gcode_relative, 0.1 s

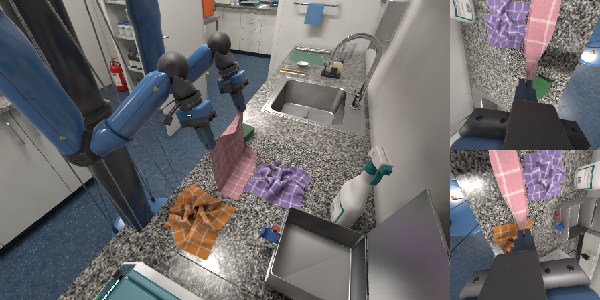R 399 -16 193, 40 -3 -91, 91 -7 41, 2. L 418 217 193, 40 -4 -91, -91 7 -40, 3. Base. Camera 614 -431 580, -28 70 -66, 93 38 1

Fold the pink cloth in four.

T1 G91 G1 X-15.3 Y1.1 Z-14.4 A0.4 B2.3 C0.0 S4.4
T2 G91 G1 X-15.2 Y1.1 Z-14.7 A0.0 B2.4 C0.0 S5.6
